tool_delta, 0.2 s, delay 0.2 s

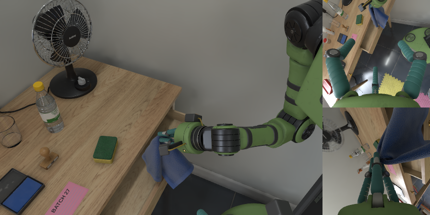R 5 624 509, -63 58 52, 59 79 -17, 8. L 100 475 171, -25 64 73, 95 3 31, 102. Camera 1523, 0 70 71, 100 0 0

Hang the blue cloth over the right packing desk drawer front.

R484565548500500500492
